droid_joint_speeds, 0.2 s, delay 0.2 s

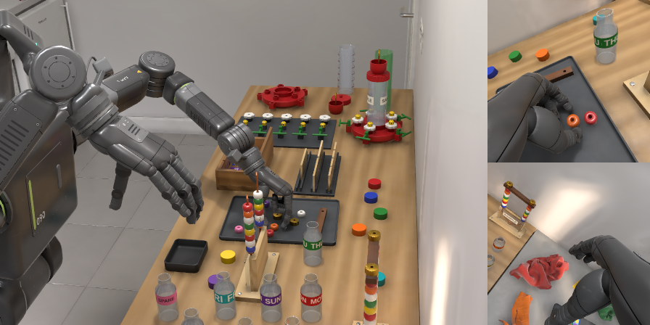R joints 133 58 -77 98 -88 103 -140, 436 -302 432, 0 0 -100, 100 0 0, 96, tips 15 -12 123, 21 106 124, 4 106 125, -13 107 122, -28 104 102. L joints 104 73 -120 108 72 -28 51, 496 307 23, -1 -34 -94, -100 1 1, 16, tips 15 -25 124, 15 -69 126, 6 -43 71, -10 -41 64, -22 -40 58. Torso joints 234. Base. Camera 745 -1081 914, -20 87 -46, 98 20 -5

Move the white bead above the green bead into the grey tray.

[0.00, 0.00, 0.00, 0.00, 0.00, 0.00, 0.00, 0.00, 0.000, 0.000, 0.000, 0.000, 0.000, 0.000, 0.000, 0.000, 0.000, 0.000, 0.000, 0.000, 0.000, 0.000, 0.000, 0.38, 0.01, 0.24, 0.24, 0.21, -0.56, 0.11, 0.84, 0.000, 0.000, 0.000, 0.000, 0.000, 0.000, 0.000, -0.004, 0.009, 0.000, 0.000, 0.000, 0.004, 0.000, 0.005, 0.000, 0.000, 0.000, 0.00]
